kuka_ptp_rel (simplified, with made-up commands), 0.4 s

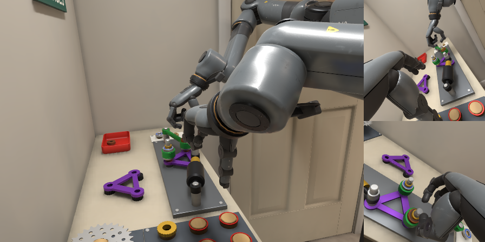R joints 84 91 -113 132 32 -35 89, 514 -216 108, -1 13 -99, 100 9 0, 10, tips 17 27 108, 26 65 109, 6 43 75, -13 40 67. L joints 31 77 -30 118 118 -49 -44, 514 150 182, 8 -32 -94, -25 91 -33, 96, tips 17 13 122, 29 -106 123, 6 -107 125, -13 -40 67. Torso joints 662. Base. Camera 603 582 395, -10 -95 -31, -99 12 -5

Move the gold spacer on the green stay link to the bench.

R: PTP_REL {A1 -0.05, A2 0.58, A3 -0.06, A4 0.16, A5 -0.04, A6 0.32, A7 -0.30}
R: GRIP(10.2)
L: PTP_REL {A1 -0.04, A2 0.24, A3 0.04, A4 0.46, A5 -0.12, A6 0.24, A7 0.29}
